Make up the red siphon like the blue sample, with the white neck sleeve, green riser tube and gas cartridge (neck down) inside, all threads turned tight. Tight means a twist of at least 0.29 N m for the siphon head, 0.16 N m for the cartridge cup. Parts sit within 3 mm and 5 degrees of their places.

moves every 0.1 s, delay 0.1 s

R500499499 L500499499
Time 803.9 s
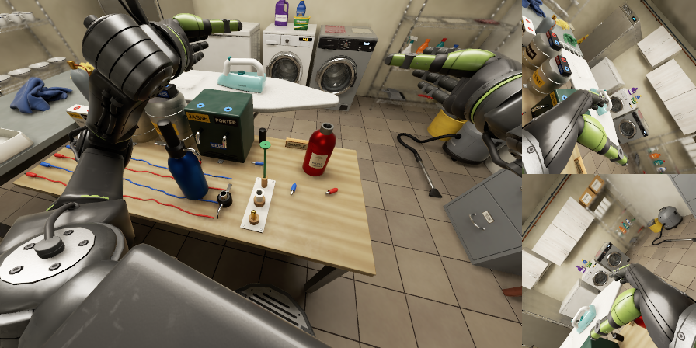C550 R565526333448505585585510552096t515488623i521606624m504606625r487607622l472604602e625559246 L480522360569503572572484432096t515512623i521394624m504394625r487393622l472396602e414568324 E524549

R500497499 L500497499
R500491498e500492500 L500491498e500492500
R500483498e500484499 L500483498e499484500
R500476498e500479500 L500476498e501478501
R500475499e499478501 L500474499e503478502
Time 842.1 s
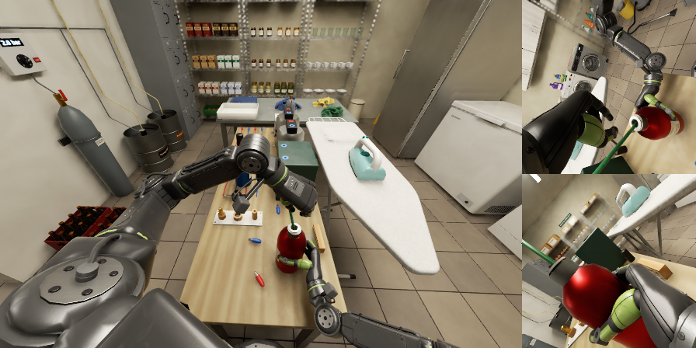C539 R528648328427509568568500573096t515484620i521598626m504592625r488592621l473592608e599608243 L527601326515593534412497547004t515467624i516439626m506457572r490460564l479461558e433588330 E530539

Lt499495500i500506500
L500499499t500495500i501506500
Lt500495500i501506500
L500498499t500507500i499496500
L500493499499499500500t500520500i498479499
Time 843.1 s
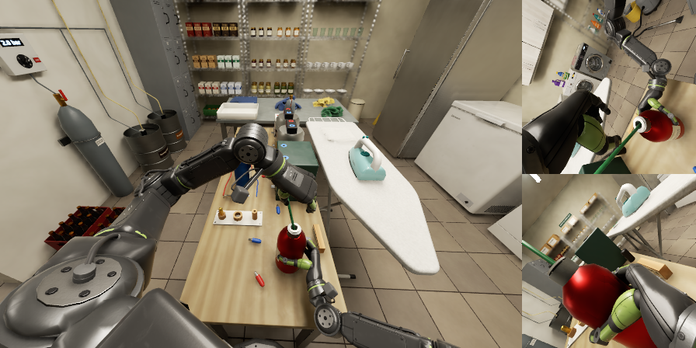C539 R528648328427509568568500573096t515484620i521598626m504592625r488592621l473592608e599608244 L526592327516595527410502543031t515485625i515421626m506456574r490460566l478461560e434584331 E530539

L494465511489494498500
L493470518488494497500
L491475525487493497500
L490480529487492497500
L490486530487492497500
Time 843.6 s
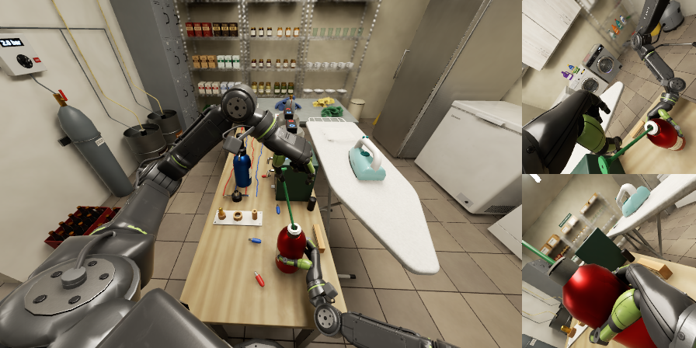C539 R528648328427509568568500573096t515484620i521598626m504592625r488592621l473592608e599608244 L523575335518598508406515530032t515486625i515421626m506456574r490460566l478461560e435578334 E530539

L490491529488493497500
L491498528489494498500
L493504527490494498500
L494507525491494498500
L494507521493496498500
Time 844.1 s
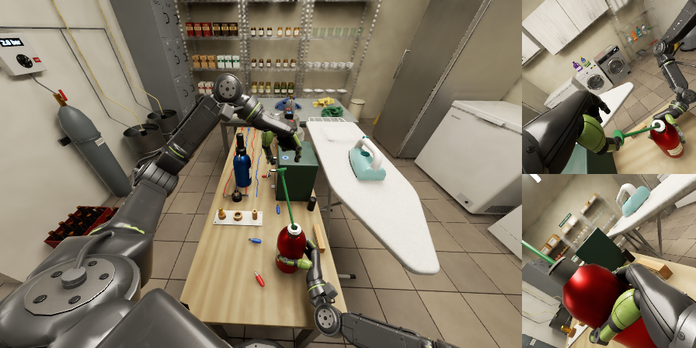C539 R528648328427509568568500573096t515484620i521598626m504592625r488592621l473592608e599608243 L518572351523596488404525513032t515486625i515421626m506456574r490460566l478461560e434578333 E530539

L496504515495497499500
L498502509497498500500
L499501503499499500500
hold
hold
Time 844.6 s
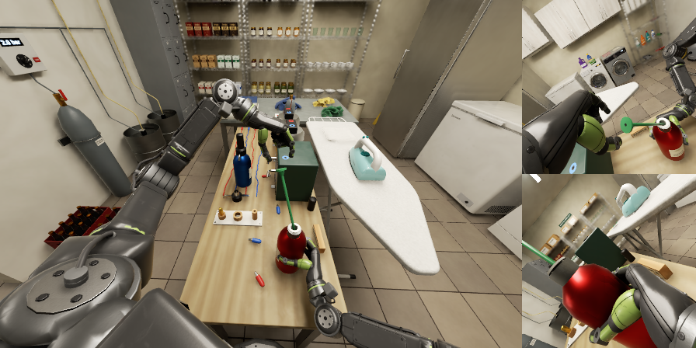C539 R528648328427509568568500573096t515484620i521598626m504592625r488592621l473592608e599608243 L516575358526594480404528506032t515486625i515421626m506456574r490460566l478461560e434579333 E530539

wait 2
L501498498
L501497497
hold
L501498497
hold
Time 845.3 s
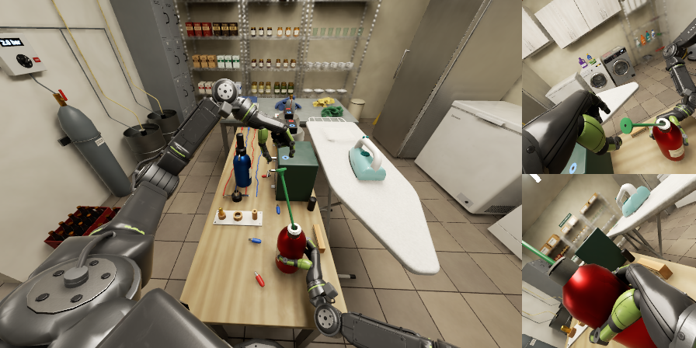C539 R528648328427509568568500573096t515484620i521598626m504592625r488592621l473592608e599608243 L516575358526595480404528506032t515486625i515421626m506456574r490460566l478461560e434579333 E530539

hold
L499504495
L499510491t500498500i500501500
L500513489t501494499i501505499m500500499r500500499l501500499
L501513489t500497500i500503500m500500501r501500500l501500500
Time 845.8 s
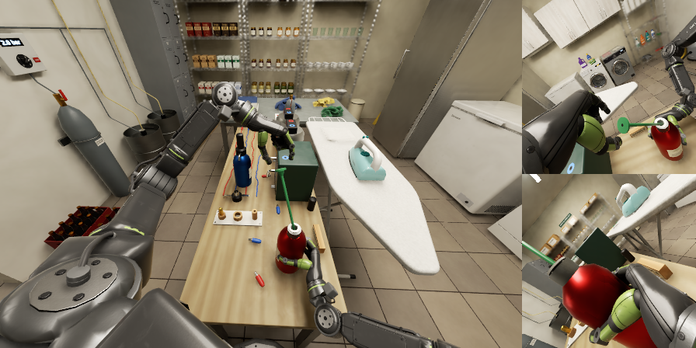C539 R528648328427509568568500573096t515484620i521598626m504592625r488592621l473592608e599608243 L516577356526595480404528506032t515485625i515421626m506456574r490460566l478461560e432580332 E530539

L503511490t500495500i500504500m500500499r500500499l500500499
L503508492t500501500i499500500m500500501r500500501l500500501
L502504495t500501500
Li500499500
hold
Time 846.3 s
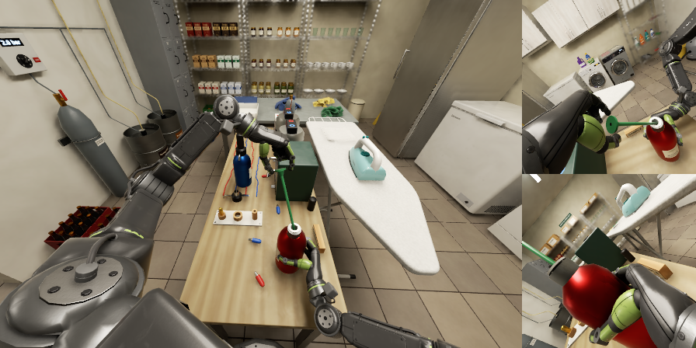C539 R528648328427509568568500573096t515484620i521598626m504592625r488592621l473592608e599608243 L517582352526595480404528506026t515482624i515425625m506457574r490460566l479461560e429584330 E530539

Lt500495500i500505500
Li500505500
Lt500495500i500505500
Lt500496500i500505500
Lt500496500i500505500
Lt500496500i500505500
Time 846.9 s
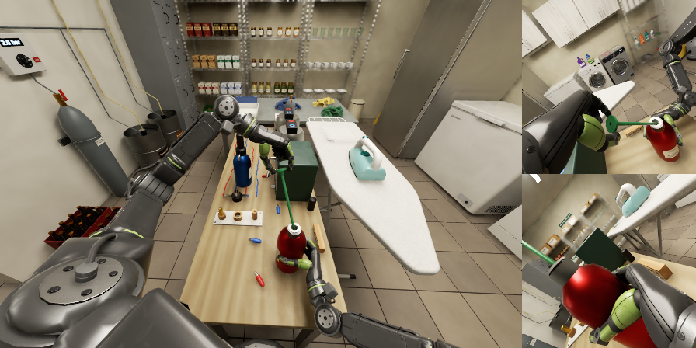C539 R528648328427509568568500573096t515484620i521598626m504592625r488592621l473592608e599608243 L517582352526595480404528506019t515477624i515429625m506457574r490460566l479461560e430584330 E530539

Lt500498499i500503499r500500499l500500499
Lt500495499i501506499m500500497r500500497l500500497
Ll501500497
Lt500493499i501506499m500500497r500500497
Lm500500497r500500497l501499497
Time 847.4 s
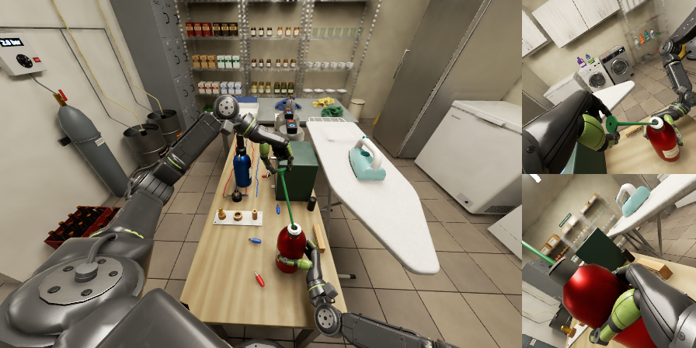C539 R528648328427509568568500573096t515484620i521598626m504592625r488592621l473592608e599608243 L517582352526595480404528506017t515476624i515432625m506456572r490460564l479461558e430584330 E530539

Lm500500497r500500497
Lm500500497
Lt501494499m500500497r500499498l500499498
hold
hold
L502496493503500501500
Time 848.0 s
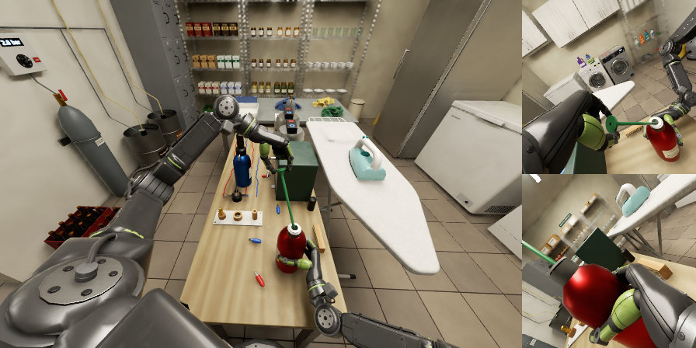C539 R528648328427509568568500573096t515484620i521598626m504592625r488592621l473592608e599608243 L517582352526595480404528506017t515476624i515432625m507456567r490459560l479459554e430584330 E530539

L505493487507500503500
L508489480511500505500
L510486475514500506500
L511487472516500506500
L512489470516500507500
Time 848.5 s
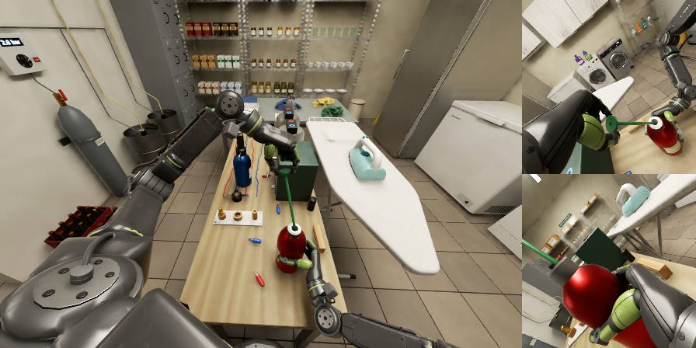C539 R528648328427509568568500573096t515484620i521598626m504592625r488592621l473592608e599608243 L519579346520598495402520510017t515476624i515432625m507456567r490459559l479459554e431580331 E530539

L512492470515500507500
L512496470515500506500
L512501471515500506500
L511506473514500506500
L508514479510500504500
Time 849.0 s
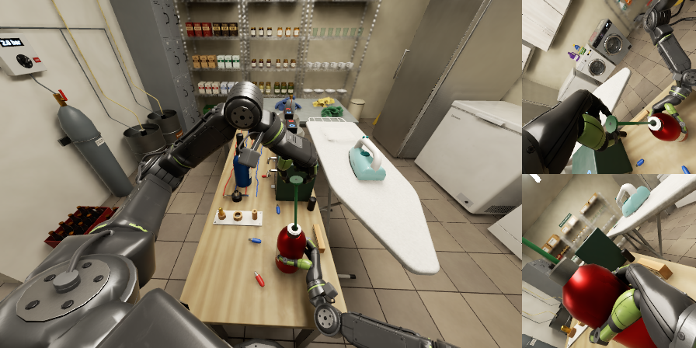C539 R528648328427509568568500573096t515484620i521598626m504592625r488592621l473592608e599608243 L525576332507597524401504513017t515476624i515432625m507456567r490459559l479459554e439574335 E530539

L505522486506500502500
L502530493
L501533498501501501500
L500534499
L500534499500500500500
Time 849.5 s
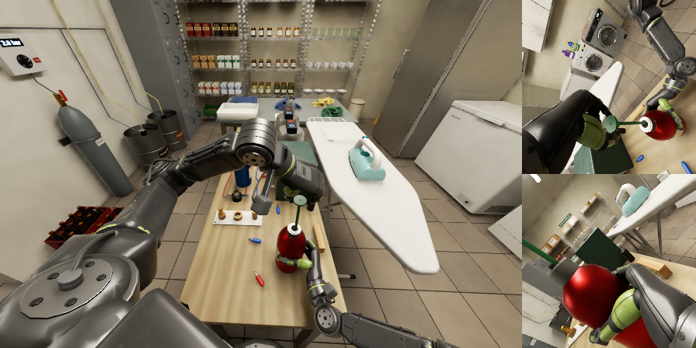C539 R528648328427509568568500573096t515484620i521598626m504591625r488592621l473592608e599608244 L527589326503594535401498513017t516476624i515432625m507456567r490459559l479459554e440579335 E530539

L500534499
L500533498
L500526498
L500518499
L500509499
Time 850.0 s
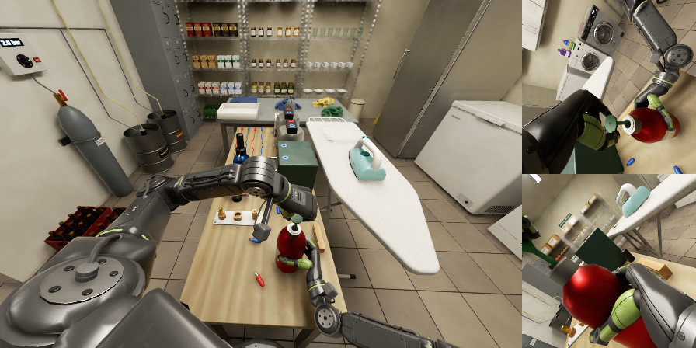C539 R528648328427509568568500573096t515484620i521598626m504591625r488592621l473592608e599608244 L527607326503594535401498513016t516475624i515432625m507456567r490459559l479459554e434588330 E530539

hold
hold
hold
L501504500499500501500
L501510501499500503500
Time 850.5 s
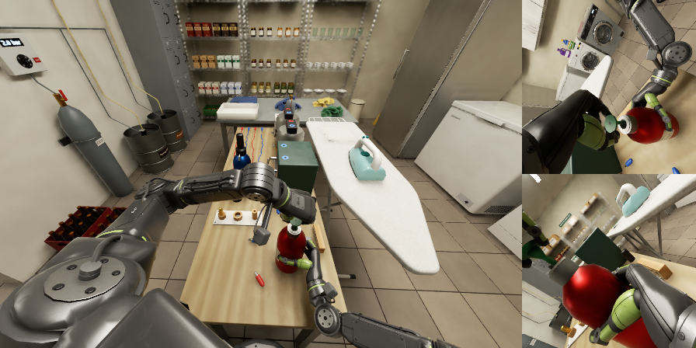C539 R528648328427509568568500573096t515484620i521598626m504591625r488592621l473592608e599608244 L527610326503594535401498513016t516475624i515433625m507456567r490459559l479459553e433589329 E530539

L501512501499500503500
L501511500500500502500
Rr500499500 L501510499500500501500
L501507499t500496499
L500503499t500499500i500501500
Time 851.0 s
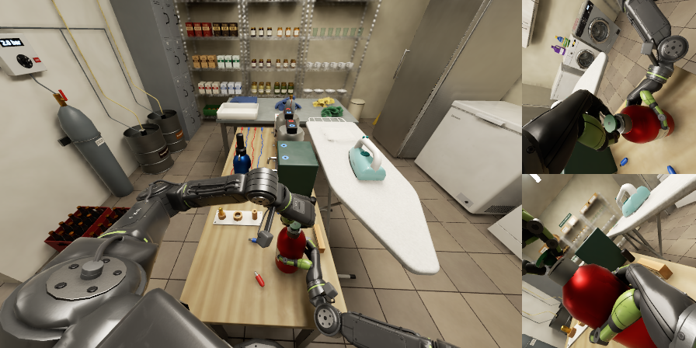C539 R528648328427509568568500573096t515484620i521598626m504591625r488591621l473592608e599608244 L527616327499594533401494513015t516474624i516433625m507456567r490459559l479459553e434592328 E530539

Lt500501500i500499500
Lt500503500i500497500
Lt500505500i500495500
Lt500512500i500487500m500500503r500500502l500501502
Lt500510500i500489500m500500505r500502503l500502503
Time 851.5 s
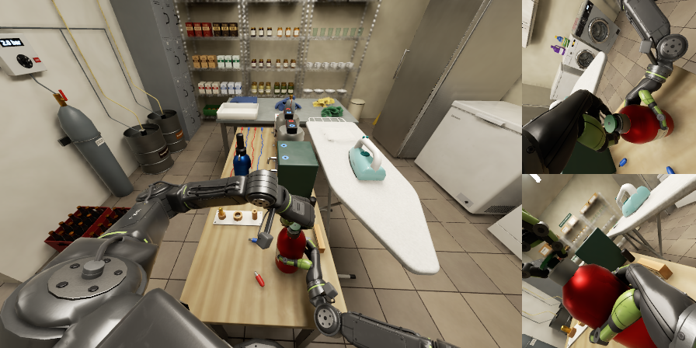C539 R528648328427509568568500573096t515484620i521598626m504591625r488591621l473592608e599608244 L527617327499594533401494513019t515477624i516430625m507456567r490459559l479459553e434592328 E530539

Lm500500506r500502503
Lt500502500r500501503l501501503
Lm500500503
hold
Lr500500502l500500501
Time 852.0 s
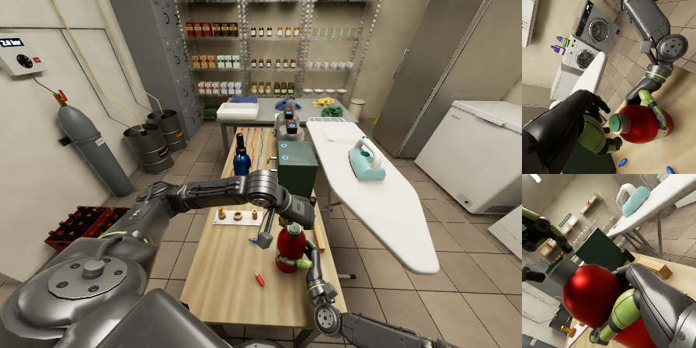C539 R528648328427509568568500573096t515484620i521598626m504591625r488591621l473592608e599608244 L527617327499594533401494513034t515487624i515420625m507457573r491461564l479461558e434592328 E530539

Ll500500501
Lr500499501l500500501
Lr499499501
hold
Lt500503501i500496501m499500504
Lt500510501i503488501m499495522
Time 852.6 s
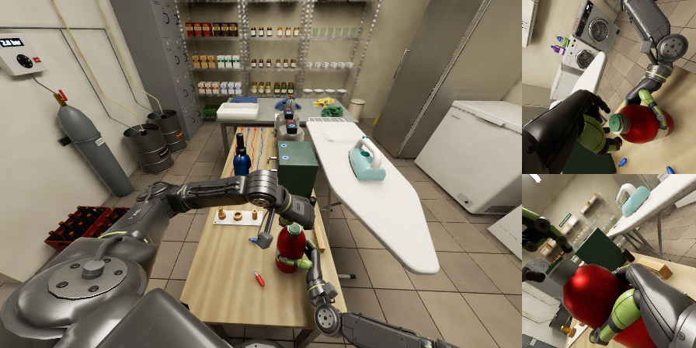C539 R528648328427509568568500573096t515484620i521598626m504591625r488591621l473592608e599608244 L527617327499594533401494513034t515487624i515419625m507457574r490460566l479461559e434592328 E530539

Lt500519500i505483501m498472544
Lt500521498i506480498m499448544
Lt500516498i506486498m500448528
Lm503464507
Lm502482500
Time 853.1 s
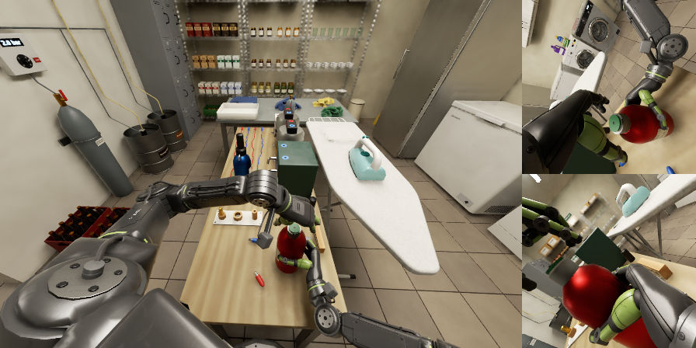C539 R528648328427509568568500573096t515484620i521598626m504591625r488591621l473592608e599608244 L527617327499594533401494513095t515510623i523395624m505406626r490460566l479461559e434592328 E530539

Lm501491500
hold
hold
hold
Rt500503501i500498500m500497500r500498501 L501496498t500486502i500509501m500510500
Rt500512504i500493502m500494500r500497501 L500493499t500484502i500512501m500512500
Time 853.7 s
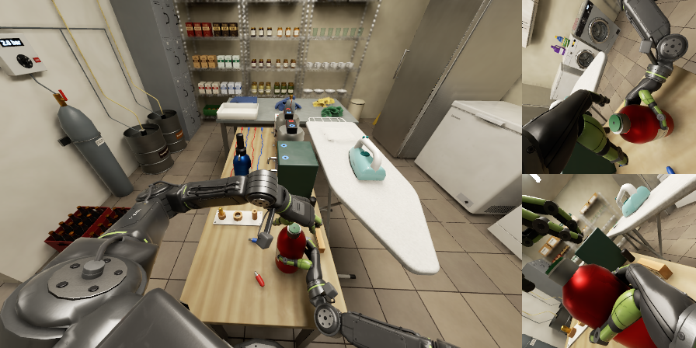C539 R528648328427509568568500573096t515484620i521598626m504591625r488591621l473592608e599608244 L527617327499594533401494513096t515512623i524396625m506393626r490460566l479461559e434592328 E530539

Rt500522505i500488502m500491500r500496500 L498490503499497500500t500486501m500511500
Rt500523504i500488502m500490499 L494488508499493500500t500491499m500512500
Rt499523504i500488501m500487499l500499501 L489489516498486500500t500491500i500505499m500512500
Rt498521503r500494500 L484493523497480499500t500488500i500509500m500512500
Rm501485499 L478502531497474499500t500488500i500509500m500512500
